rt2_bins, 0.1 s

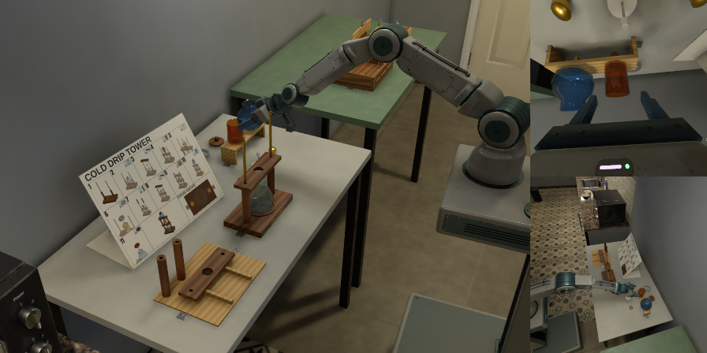R 860 -91 159, 79 -7 -61, 9 100 1, 79. Base. Camera 90 1550 1167, 33 -76 -56, -92 -39 -1

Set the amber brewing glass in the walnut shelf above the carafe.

0 129 128 127 127 128 128 73 128 128 128
